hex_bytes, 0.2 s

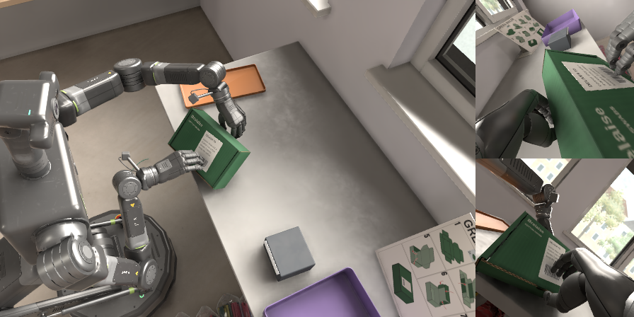R -138 977 534, 56 77 29, 66 -63 41, 36, tips 15 21 125, 21 72 125, 3 73 125, -12 73 122, -27 75 110. L -22 998 667, -10 99 -10, -73 0 69, 10, tips 15 -34 125, 21 -59 125, 4 -59 125, -12 -59 121, -28 -62 109. Base. Camera 1817, 1 87 50, 100 -1 0

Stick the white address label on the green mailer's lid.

81D7BB7BA7B98198089EB800800800800800800800800800800800800800800800800800800800800800E54800800800800800800800800800800800800800800800800800800
